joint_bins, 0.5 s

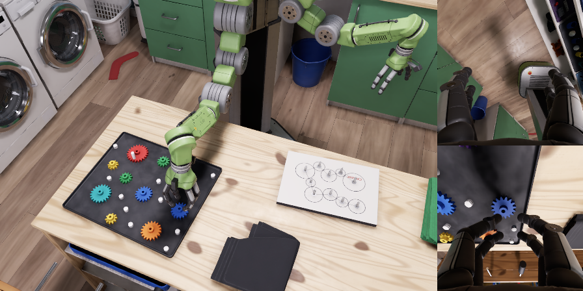R joints 51 8 55 52 135 126 47, 420 -624 82, 15 -20 -97, 80 60 0, 26, tips 18 -21 147, 18 21 147, -18 21 147, -18 -21 147. L joints 26 -36 94 59 71 -160 135, 397 349 98, 0 0 -100, 0 -100 0, 126, tips 18 74 147, 18 -74 147, -18 -74 147, -18 74 147. Torso joints 631. Base. Camera 1037 -808 1148, -55 30 -78, 52 85 -4

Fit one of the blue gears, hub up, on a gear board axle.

129 130 121 128 133 120 132 53 128 128 128 128 128 128 128 128 128 128 128 128 128 128 128 128 128 128 128 255 128 128 128 128 128 128 128 128 128 128 128 128 128 128 128 128
